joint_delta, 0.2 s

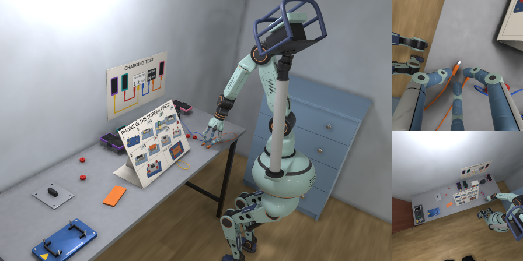R joints -5 13 139 52 17 -35, 316 91 43, 11 25 -96, 98 -17 6, 24, tips 0 -20 147, 18 10 147, -18 10 146. Torso joints 229. Base. Camera -390 1551 1072, 41 -75 -51, -84 -54 11

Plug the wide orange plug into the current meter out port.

R499501500495497505499t500499500i500500500m500501500
